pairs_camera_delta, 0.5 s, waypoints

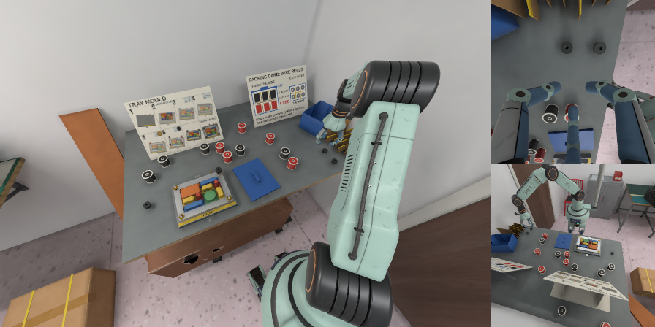R 390 -114 804, 0 62 78, -14 78 -61, 45, tips 0 -30 146, 26 15 146, -26 16 146. Base. Head -25 52. Camera 1521, 0 -62 -79

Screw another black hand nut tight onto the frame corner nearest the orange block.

position x=+0 y=+0 z=+0 grip=+1 thumb thumb_x=+0 thumb_y=+0 thumb_z=+0 index index_x=+0 index_y=+1 index_z=+0 middle middle_x=+0 middle_y=+0 middle_z=+0 | base forward=+0 left=-24 turn_left=+0.0 | head pan=+0.0 tilt=-0.1
